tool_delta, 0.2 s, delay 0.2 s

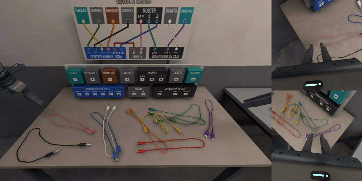R 500 349 377, -33 83 46, 81 0 58, 30. L -567 437 490, 11 96 27, 92 0 -39, 29. Base. Head 0 36. Camera 590, 0 59 81, 100 0 0

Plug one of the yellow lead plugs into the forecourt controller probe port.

R560388555501494497500 L443540415492527516500 B500500500
